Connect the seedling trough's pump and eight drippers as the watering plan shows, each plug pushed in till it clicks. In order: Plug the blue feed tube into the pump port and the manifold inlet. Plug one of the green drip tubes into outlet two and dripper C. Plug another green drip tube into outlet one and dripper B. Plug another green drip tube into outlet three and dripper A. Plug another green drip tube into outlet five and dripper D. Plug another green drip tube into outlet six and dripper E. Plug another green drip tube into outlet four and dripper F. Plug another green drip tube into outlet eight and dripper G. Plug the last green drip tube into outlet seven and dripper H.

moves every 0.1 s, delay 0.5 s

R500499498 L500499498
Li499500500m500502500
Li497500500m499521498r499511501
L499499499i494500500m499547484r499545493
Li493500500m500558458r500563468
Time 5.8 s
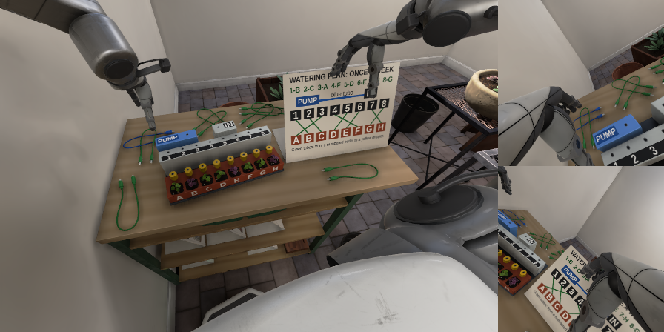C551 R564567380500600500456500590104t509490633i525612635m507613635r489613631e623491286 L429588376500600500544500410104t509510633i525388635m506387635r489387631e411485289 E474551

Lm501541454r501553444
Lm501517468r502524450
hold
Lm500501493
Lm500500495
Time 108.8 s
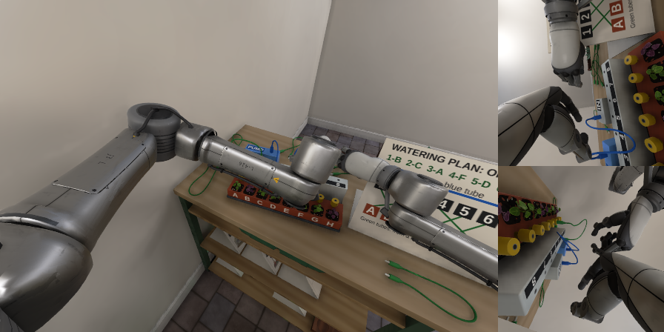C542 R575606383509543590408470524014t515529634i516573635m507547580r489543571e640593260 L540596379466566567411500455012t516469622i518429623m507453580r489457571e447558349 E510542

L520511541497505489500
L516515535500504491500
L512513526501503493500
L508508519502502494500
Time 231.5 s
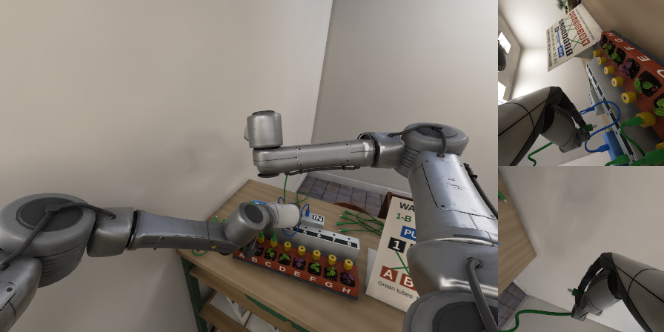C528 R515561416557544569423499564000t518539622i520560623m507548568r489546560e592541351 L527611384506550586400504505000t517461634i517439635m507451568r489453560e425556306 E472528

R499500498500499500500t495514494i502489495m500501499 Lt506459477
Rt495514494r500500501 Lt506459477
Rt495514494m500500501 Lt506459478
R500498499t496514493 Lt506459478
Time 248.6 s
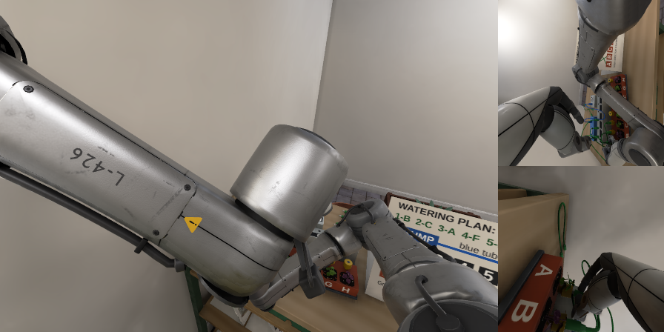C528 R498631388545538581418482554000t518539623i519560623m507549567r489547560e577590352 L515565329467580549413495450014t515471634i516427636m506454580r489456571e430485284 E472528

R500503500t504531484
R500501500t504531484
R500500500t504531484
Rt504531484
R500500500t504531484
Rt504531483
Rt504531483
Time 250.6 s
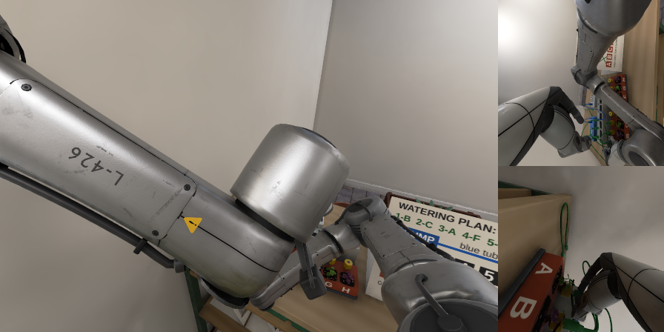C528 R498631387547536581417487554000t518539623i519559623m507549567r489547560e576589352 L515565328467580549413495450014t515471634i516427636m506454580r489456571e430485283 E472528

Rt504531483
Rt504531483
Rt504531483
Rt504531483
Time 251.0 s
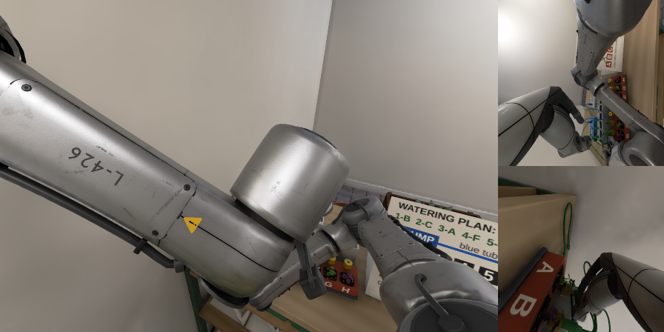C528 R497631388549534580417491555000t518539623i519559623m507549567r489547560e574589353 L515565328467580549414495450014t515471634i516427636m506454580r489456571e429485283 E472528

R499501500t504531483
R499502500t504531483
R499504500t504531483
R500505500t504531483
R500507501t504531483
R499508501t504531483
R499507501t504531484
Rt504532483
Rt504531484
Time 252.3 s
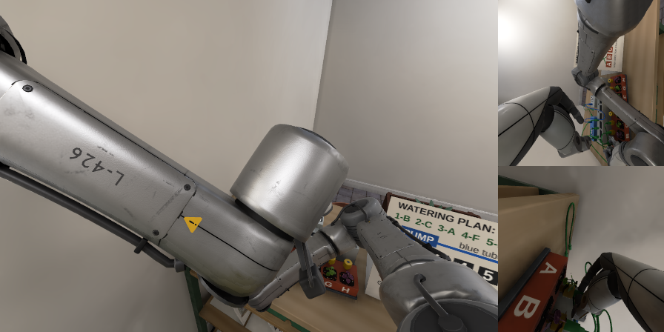C528 R497632388550533580417491555000t518539623i519559623m507549567r489547560e574590353 L515565329467580549414495450014t515471634i516427636m506454580r489456571e429485284 E472528

R500503500t500499500i500501500
hold
R500501501t500499500i500501500
Ri500501500
Rt500498500i500504500
Rt499494500i499509500m500499504r500498504
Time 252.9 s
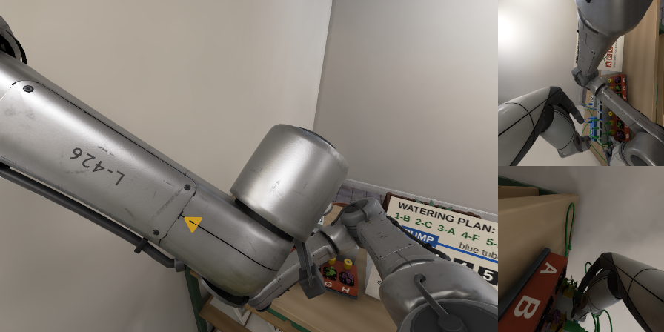C528 R497632388549534580417492555000t518538623i519560623m507549567r489547560e574590353 L515565329467580549414495450014t515471634i516427636m506454580r489456571e429485284 E472528

R499498498t498491499i498510500m500498508r500497507
R495494490t499494499i499506500m500498508r500497507
R489489482t500499500m500499508r500499506
R484484475498500501500t500502500r500499504e483503504
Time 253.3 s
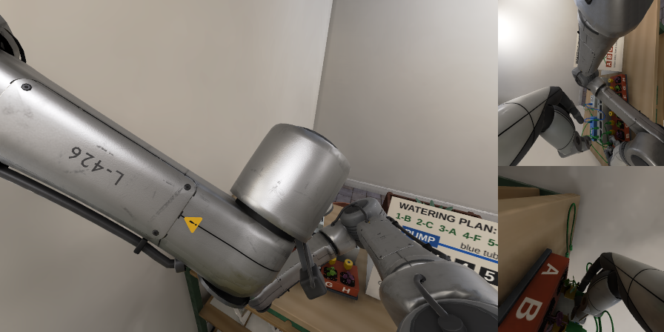C528 R498633388550534580417492555003t517536623i519561623m507549567r489547560e574590352 L515565328467580549413495450014t515471634i516427636m506454580r489456571e430485283 E472528

R482481474495501502500r500500503
R485481481489501503500m499500502
R489483489485502504500t500501500r500500501
R492485494483502505500m500500501
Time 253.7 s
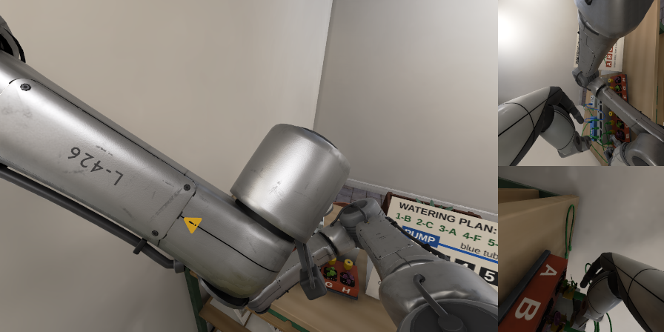C528 R496632385549534580417492555015t516528622i518571623m507547575r489544567e573590352 L515565328467580549414495450014t515471634i516427636m506454580r489456571e430484283 E472528

R493487496483501506500
R493489498482501506500
R494490498482501505500e504487503
R494491498482501505500
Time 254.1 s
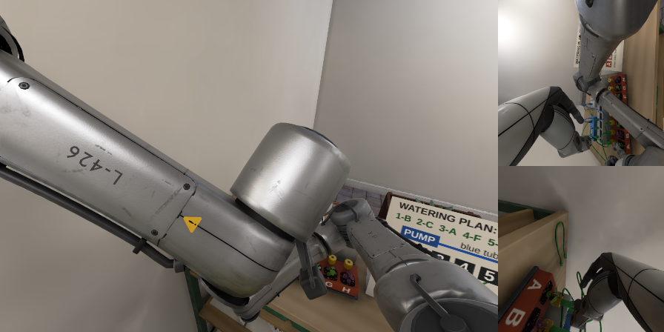C528 R490625377549544575417495556013t516530622i518571623m507547580r489544571e567591354 L515564328467580549413495450014t515471634i516427636m506454580r489456571e430484283 E472528

R494492499482502505500
R494495500482502504500
R493497500482502504500
R491498499482502505500
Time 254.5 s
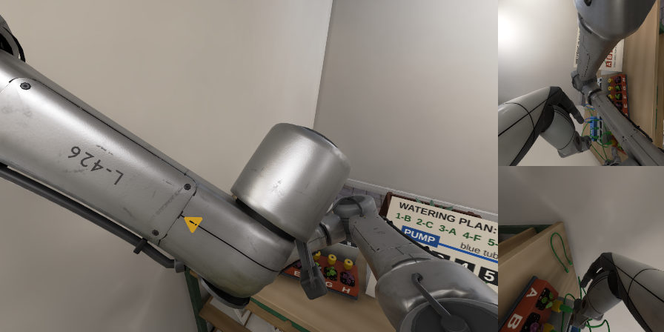C528 R487621376546565560419503558012t516531622i518571623m507547580r489543571e568588355 L516565328467580549413495450014t515471634i516427636m506454580r489456571e430484283 E472528

R490499498482503505500
R488497498483503505500
R487493497483503505500
R487485497483503505500
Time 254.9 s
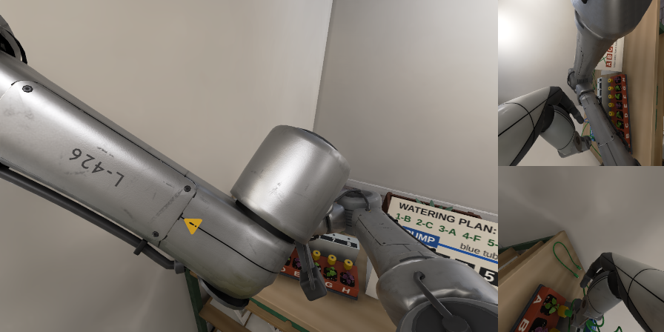C528 R485620375543581540420514558012t516531622i518571623m507547580r489543571e569584356 L515565328467580549414495450014t515471634i516427636m506454580r489456571e430485283 E472528

R489478497484503506500
R492476497487502505500
R496479497491500504500
R498487498495500502500
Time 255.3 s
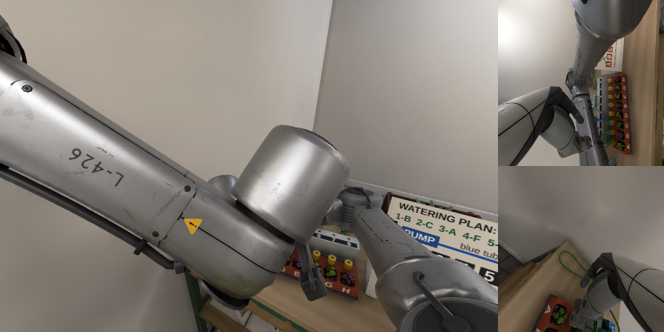C528 R480620373539591517421523556012t516531622i518571623m507547580r489543571e568583357 L515565328467580549414495450014t515471634i516427636m506454580r489456571e430485283 E472528

hold
hold
hold
R500497499e500495501 L499497498
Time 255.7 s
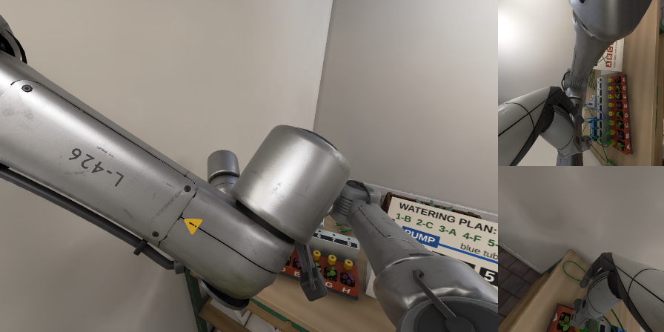C528 R476612372532595496421529553012t516531622i518571623m507547580r489543571e566579358 L516565328467580549414495450014t515471634i516427636m506454580r489456571e430485283 E472528

R500491499e501490501 L500491498e499494501
R500483498e500484500 L500483498e500485501
R499476498e500479500 L500476498e499479501
R499471498e499475501 L499472498e498476499
R500472499e499475501 L499473498e498477499
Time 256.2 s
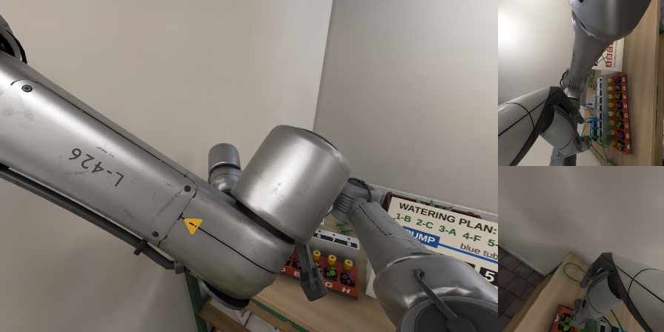C528 R476610372531595493420530552012t516531622i518571623m507547580r489543571e566578358 L516565328467580549413495450014t515471634i516427636m506454580r489456571e430485283 E472528

R500475499e500478500 L499476499e499479500
R500478499e500479500 L500477499e499480501
R499478499e500480500 L500478499e500480502
R499477499e499479500 L500478498e500480502
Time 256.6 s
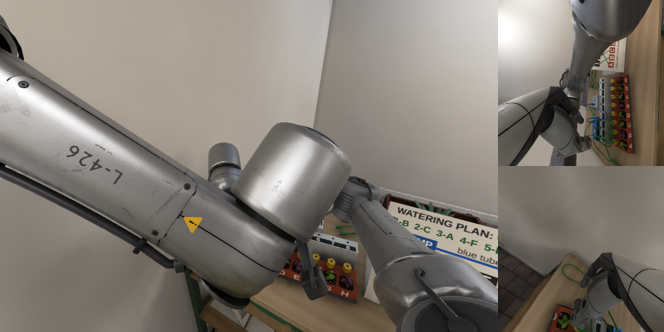C528 R476610371531595493420530552012t516531622i518571623m507547580r489543571e566577359 L516564328467580549413495450014t515471634i516427636m506454580r489456571e430484282 E472528

R500477498e500479500 L500478498e499480502
R500478498e500479500 L500479498e499481502
R500483498e501482499 L499483498e500483504
Re500490499 L499491498e500491504
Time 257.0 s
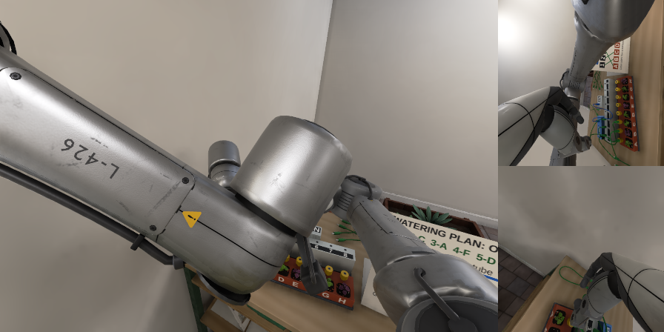C528 R476609372531595493420530552012t516531622i518571623m507547580r489543571e566576359 L515563328467580549414495450014t515471634i516427636m506454580r489456571e430483282 E472528

hold
hold
R499498499
hold
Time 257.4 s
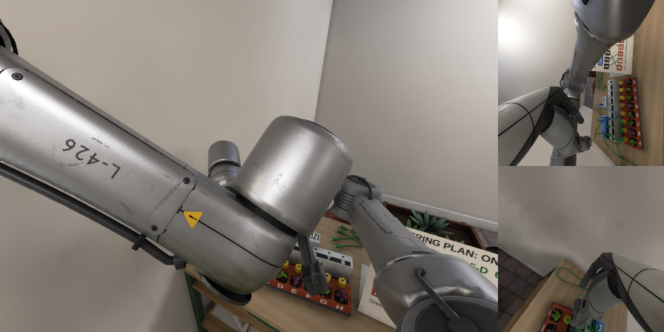C528 R476609371531595493420530552012t516531622i518571623m507547580r489543571e566576359 L516563328467580549413495450014t515471634i516427636m506454580r489456571e430484282 E472528

hold
B505499500
B516498500
B529496501
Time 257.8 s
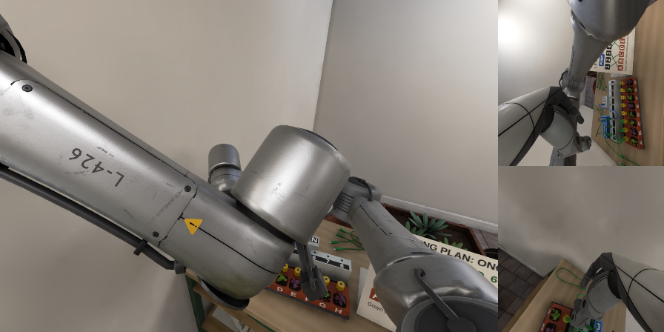C528 R476611371531595493420530552012t516531622i518571623m507547580r489543571e566577358 L516565328467580549414495450014t515471634i516427636m506454580r489456571e430484282 E472528

B538495501
B542495501
B539495501
B532496501
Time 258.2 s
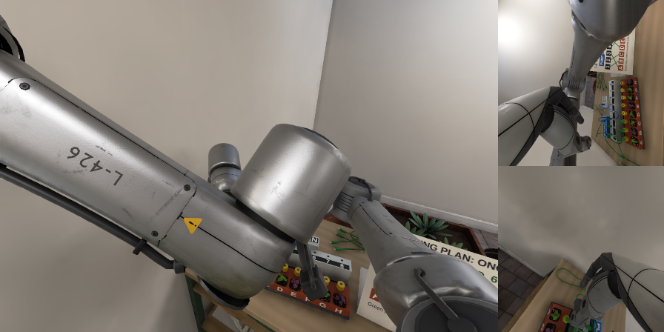C528 R476610372531595493420530552012t516531622i518571623m507547580r489543571e566577359 L515565328467580549413495450014t515471634i516427636m506454580r489456571e430484283 E472528

B519497501
hold
hold
hold
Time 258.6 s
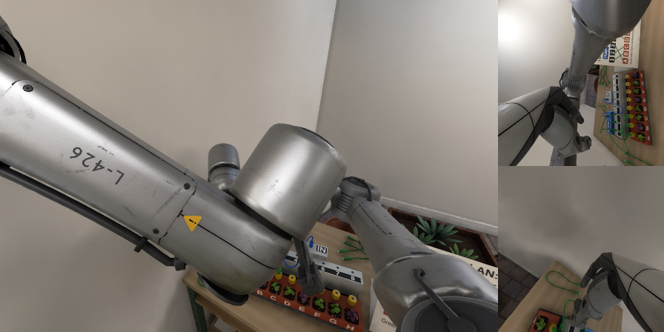C528 R476611372531595493420530552012t516531622i518571623m507547580r489543571e566577358 L515565329467581549414495450014t515471634i516427636m506454580r489456571e429485283 E472528

hold
hold
hold
hold
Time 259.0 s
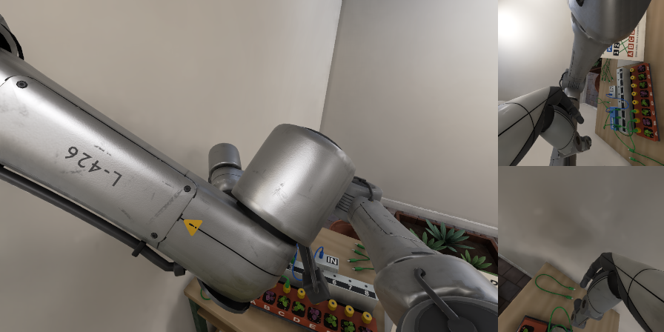C528 R476610370531595493420530552012t516531622i518571623m507547580r489543571e567577357 L516565327467581549413495450014t515471634i516427636m506454580r489456571e431484280 E472528

hold
R506503502504497499500
R511509509507494497500 L499499498
R518520515510492496500
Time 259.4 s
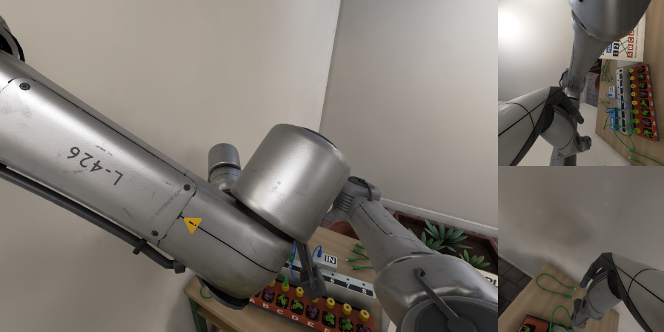C528 R476610372531595493420530552012t516531622i518571623m507547580r489543571e566577359 L515565328467580549414495450014t515471634i516427636m506454580r489456571e430484283 E472528

R523528519512490496500
R528533521513487496500
R531533522513486497500
R535532523513486498500
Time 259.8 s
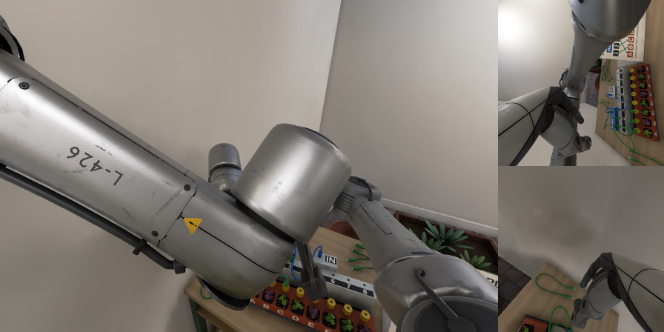C528 R477611372532595495420530552012t516531622i518571623m507547580r489543571e567577359 L516565328467580549413495450014t515471634i516427636m506454580r489456571e430484282 E472528

R538530524512485500500
R541527525510486501500
R543524525508487503500
R545521525505488504500
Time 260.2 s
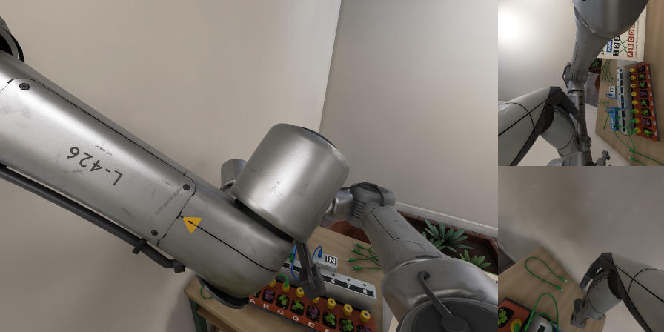C528 R486621381536592515414527544012t516531622i518571623m507547580r489543571e576580355 L515565328467580549413495450014t515471634i516427636m506454580r489456571e430484282 E472528

R547518524501490505500
R549516523497493507500
R550515522494496509500
R552514521491499510500
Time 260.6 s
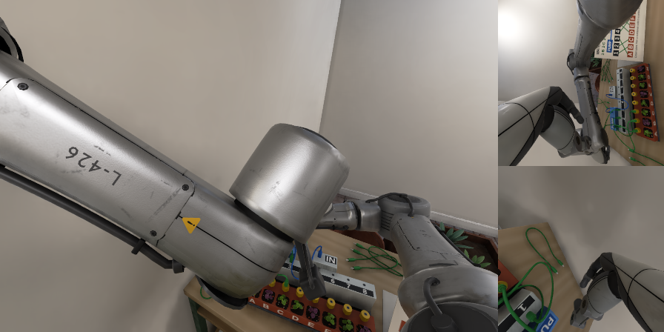C528 R501634392532587536407522530012t516531622i518571623m507547580r489543571e593582347 L515565328467580549413495450014t515471634i516427636m506454580r489456571e429484282 E472528

R551514519488502510500
R548514516485505510500
R543515513484507509500
R537515510484508508500
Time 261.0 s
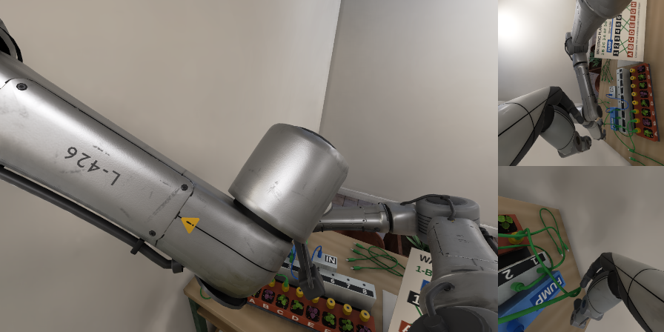C528 R519642403520588542402515516012t516531622i518571623m507547580r489543571e608575338 L515565328467580549413495450014t515471634i516427636m506454580r489456571e429484282 E472528

R532516507484509508500
R530518505484510507500
R528520504484510507500
R526523503484510506500
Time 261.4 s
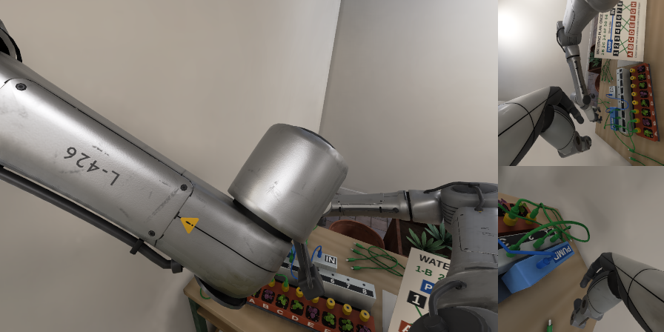C528 R540650411508596527401504517012t516531622i518571623m507547580r489543571e614564335 L515565328467580549413495450014t515471634i516427636m506454580r489456571e429484282 E472528

R522524502486510505500
R516523501489508504500e481522509
R510520499493505502500
R504511499
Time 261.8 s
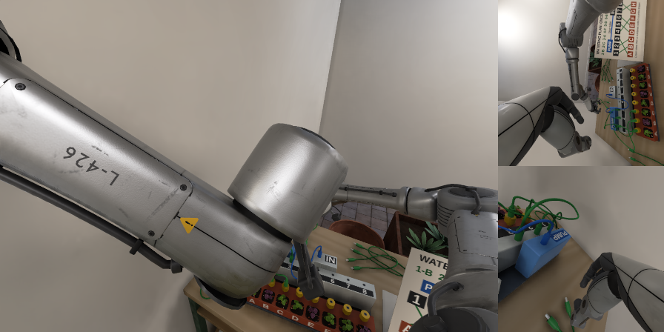C528 R554657414498600504404497529012t516531622i518571623m507547580r489543571e612569335 L515565328467580549413495450014t515471634i516427636m506454580r489456571e429484282 E472528

hold
R500498498
hold
R499500498
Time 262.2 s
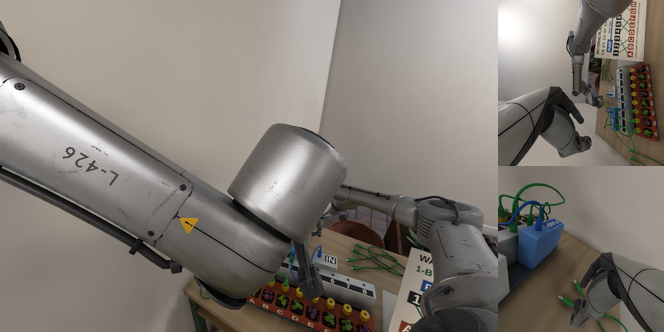C528 R563667415489598485409496542012t516531622i518571623m507547580r489543571e606579338 L515565328467580549414495450014t515471634i516427636m506454580r489456571e429484282 E472528

R496506496
R493512494500501500500
R494517494
R496518496
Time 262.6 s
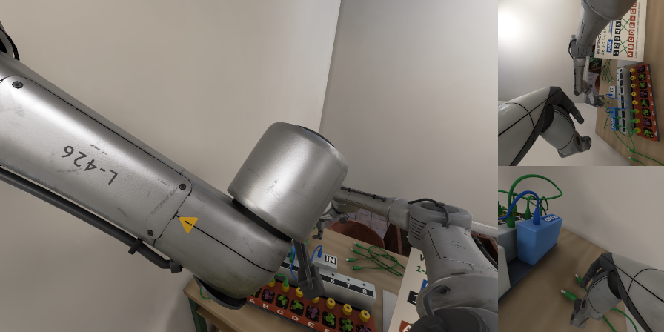C528 R564670415488598483410497544012t516531622i518571623m507547580r489543571e604581339 L515564328467580549413495450014t515471634i516427636m506454580r489456571e429484282 E472528

R498515497
R499510498
R500504498
hold
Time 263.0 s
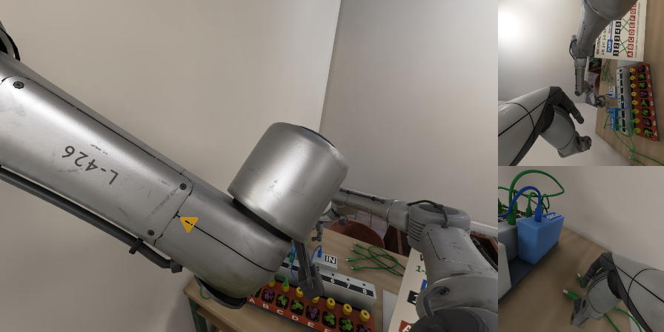C528 R563673414488598482410497544012t516531622i518571623m507547580r489543571e604583338 L515564328467580549413495450014t515471634i516427636m506454580r489456571e429484282 E472528

R499500498
hold
Rt500501501i500499501
Rt500504501i500496501
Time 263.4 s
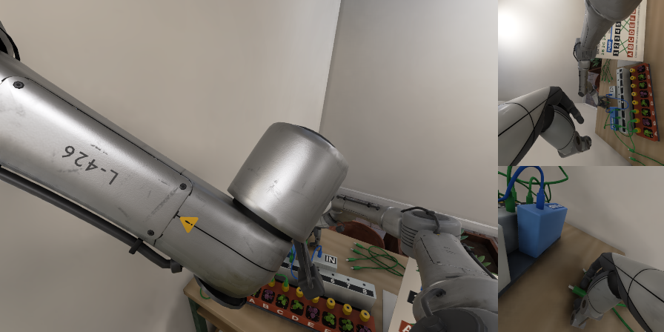C528 R562680413488598482411497545012t516531622i518571623m507547580r489543571e601588338 L515564328467580549413495450014t515471634i516427636m506454580r489456571e429484282 E472528

Ri500495500
Rt501505500i501495500
Rt501505500i501495500
Ri501495500
Rt501504500i500495500
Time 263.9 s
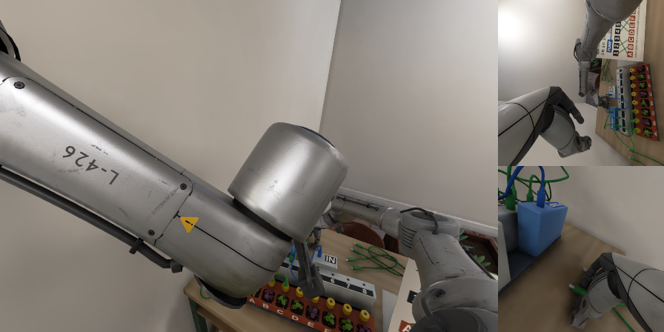C528 R562680413488598483411497545011t517531622i518571624m507547580r489543571e601588339 L515564328467580549413495450014t515471634i516427636m506454580r489456571e429484282 E472528

Rt500504499i500495498
R500500498t502516494i503485492m500500497r500500498
Rt503526487i505476484r500500497
Rt503528485i505474482m500500496r500500497
